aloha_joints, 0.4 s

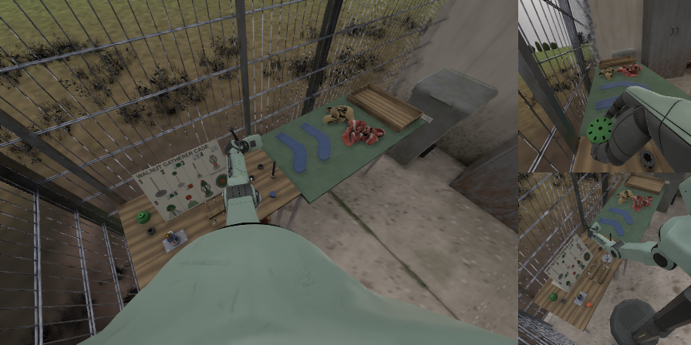R joints -5 39 37 -53 -42 129, 878 -39 163, 69 13 -72, 19 -98 0, 32, tips 20 22 149, 20 92 150, 8 54 76, -14 51 67. Torso joints 831. Base. Camera 101 -7 979, 55 -6 -83, -10 -99 0
[-0.082, 0.679, 0.650, -0.923, -0.742, 2.256, 0.28, 0.020, 0.022, 0.149, 0.020, 0.092, 0.150, 0.008, 0.054, 0.076, -0.014, 0.051, 0.067, 0.831, 0.000, 0.000, 0.000]

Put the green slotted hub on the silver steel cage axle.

[-0.062, 0.563, 0.936, -0.745, -0.795, 1.990, 0.15, 0.022, 0.047, 0.143, 0.023, 0.066, 0.144, 0.008, 0.053, 0.076, -0.013, 0.051, 0.067, 0.831, 0.000, 0.000, 0.000]
